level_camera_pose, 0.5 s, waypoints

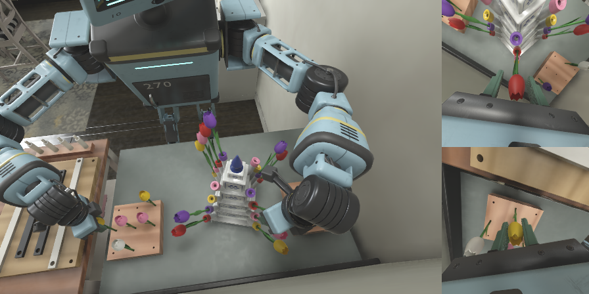R -405 686 148, 0 100 1, -60 -1 80, 27. L 110 527 134, -17 97 17, 89 8 45, 49. Base. Camera 853, -3 85 53, 100 3 0
R399672287500600501440499580027 L527632283483597517589508545049 B500500500

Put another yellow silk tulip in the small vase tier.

R399649287500600500439500580026 L529626282483597517589508545052
